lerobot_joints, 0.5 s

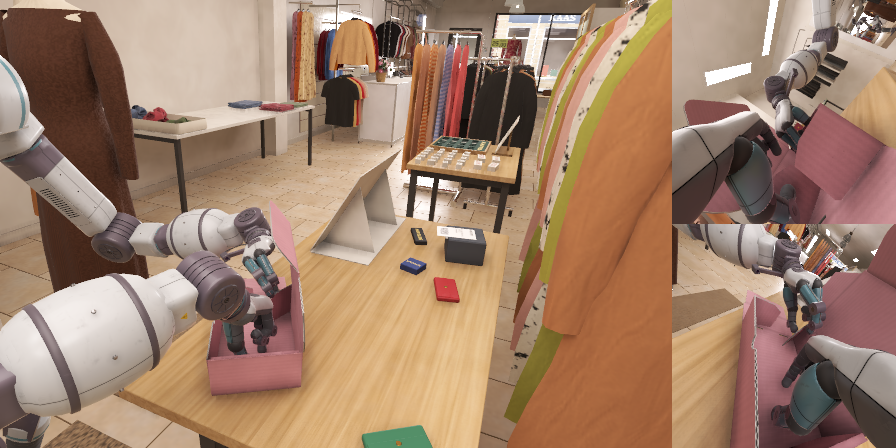R joints 81 41 -63 98 73 -56 -26, 739 -81 24, 9 -2 -100, 34 94 1, 19, tips 22 31 153, 22 86 155, 8 54 93. L joints 48 22 -15 94 97 -56 -89, 760 48 70, 50 -60 -63, 5 74 -67, 33, tips 24 -21 138, 24 -95 139, 8 -54 93. Torso joints 418. Base. Camera 885 -743 581, 0 92 -38, 100 1 4
{"right_j1.pos": 81.0, "right_j2.pos": 41.4, "right_j3.pos": -63.5, "right_j4.pos": 97.5, "right_j5.pos": 73.4, "right_j6.pos": -56.4, "right_j7.pos": -25.9, "right_grip.pos": 16, "right_thumb_x.pos": 21.9, "right_thumb_y.pos": 30.7, "right_thumb_z.pos": 152.9, "right_index_x.pos": 22.4, "right_index_y.pos": 85.8, "right_index_z.pos": 154.7, "right_middle_x.pos": 8.4, "right_middle_y.pos": 54.0, "right_middle_z.pos": 92.7, "left_j1.pos": 47.8, "left_j2.pos": 21.6, "left_j3.pos": -15.3, "left_j4.pos": 93.9, "left_j5.pos": 97.0, "left_j6.pos": -55.7, "left_j7.pos": -89.3, "left_grip.pos": 28, "left_thumb_x.pos": 23.9, "left_thumb_y.pos": -21.0, "left_thumb_z.pos": 137.7, "left_index_x.pos": 23.5, "left_index_y.pos": -95.1, "left_index_z.pos": 139.1, "left_middle_x.pos": 8.3, "left_middle_y.pos": -54.4, "left_middle_z.pos": 92.9, "t1.pos": 417.8, "forward.pos": 0.0, "left.pos": 0.0, "turn_left.pos": 0.0}

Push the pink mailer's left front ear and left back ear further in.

{"right_j1.pos": 80.5, "right_j2.pos": 41.2, "right_j3.pos": -63.8, "right_j4.pos": 96.9, "right_j5.pos": 73.3, "right_j6.pos": -56.0, "right_j7.pos": -26.4, "right_grip.pos": 14, "right_thumb_x.pos": 24.4, "right_thumb_y.pos": 31.2, "right_thumb_z.pos": 153.3, "right_index_x.pos": 22.4, "right_index_y.pos": 84.9, "right_index_z.pos": 154.7, "right_middle_x.pos": 8.4, "right_middle_y.pos": 54.0, "right_middle_z.pos": 92.8, "left_j1.pos": 51.1, "left_j2.pos": 19.1, "left_j3.pos": -16.9, "left_j4.pos": 89.8, "left_j5.pos": 95.8, "left_j6.pos": -55.3, "left_j7.pos": -90.0, "left_grip.pos": 28, "left_thumb_x.pos": 22.8, "left_thumb_y.pos": -21.0, "left_thumb_z.pos": 137.7, "left_index_x.pos": 23.4, "left_index_y.pos": -95.1, "left_index_z.pos": 139.0, "left_middle_x.pos": 8.1, "left_middle_y.pos": -53.9, "left_middle_z.pos": 93.2, "t1.pos": 417.2, "forward.pos": 0.1, "left.pos": 0.0, "turn_left.pos": 0.0}
